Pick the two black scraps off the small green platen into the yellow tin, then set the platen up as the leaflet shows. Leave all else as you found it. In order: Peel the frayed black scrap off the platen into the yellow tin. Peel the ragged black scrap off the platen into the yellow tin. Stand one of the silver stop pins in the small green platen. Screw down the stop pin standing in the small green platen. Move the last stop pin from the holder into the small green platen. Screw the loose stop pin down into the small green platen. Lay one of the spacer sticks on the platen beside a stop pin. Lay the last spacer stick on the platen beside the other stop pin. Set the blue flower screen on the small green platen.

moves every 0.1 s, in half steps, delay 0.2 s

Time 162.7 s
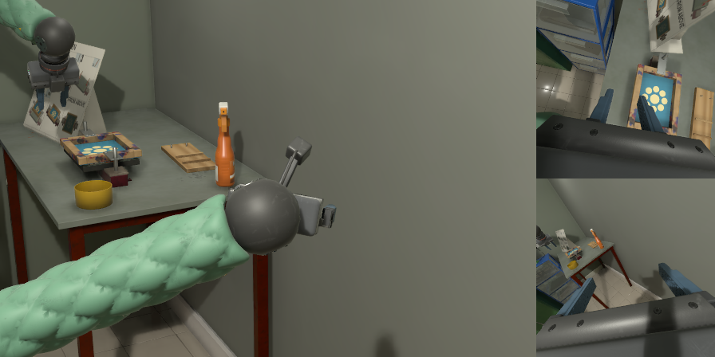C518 R507601525516527595597513480110e379625460 L368615739477583550590498544043e278516762

hold
hold
hold
hold
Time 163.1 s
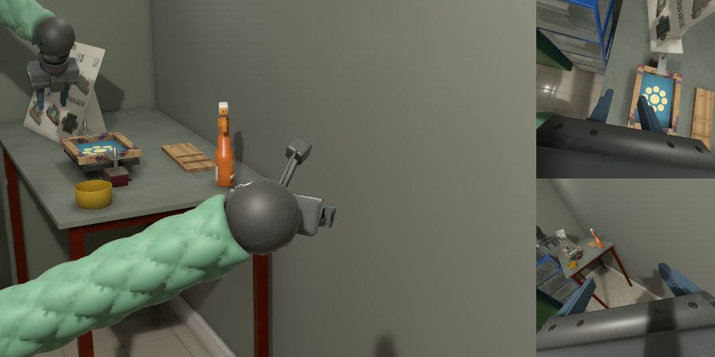C518 R507601524516527595597513480110e379625460 L368615739477583550590498544043e278516762

hold
hold
hold
hold
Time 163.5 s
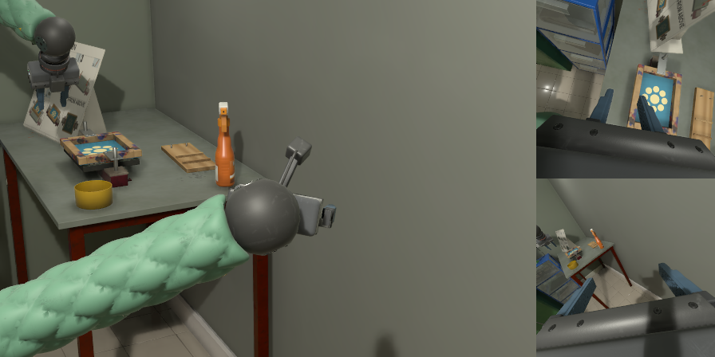C518 R507601525516527595597513480110e379625460 L368615739477583550590498544043e278516762

done
